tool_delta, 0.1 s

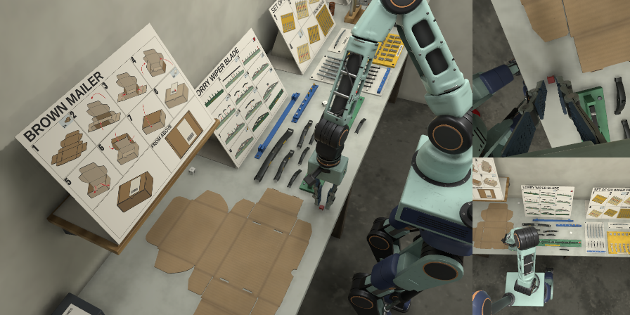R 193 1041 778, 1 100 -1, -88 1 48, 21. Base. Camera 1926, -5 73 68, 100 7 0

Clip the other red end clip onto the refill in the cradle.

R500500510501500503500 B500500500
